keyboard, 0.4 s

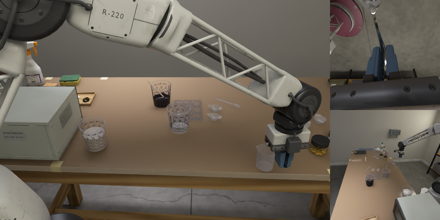R 298 566 647, 0 100 -4, 100 0 8, 8. Camera 681, -2 52 85, 100 5 0

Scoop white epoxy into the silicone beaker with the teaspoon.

> a1 r22 w12 k22 l2 x8
